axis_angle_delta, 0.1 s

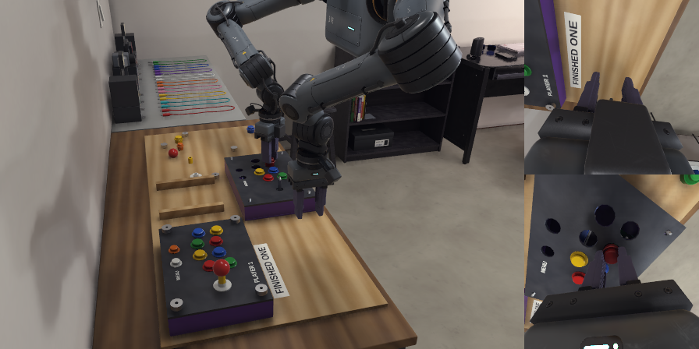R 253 -104 93, 0 0 -100, -76 -65 0, 23. L 268 298 142, 0 0 -100, -100 0 0, 40. Base. Camera 597 1168 720, -22 -86 -46, -97 25 0

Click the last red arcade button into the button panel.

right position: 0.0 -0.1 -1.4; gripper: 1.7
left position: 0.0 0.0 0.0
base: 0.0 0.0 0.0
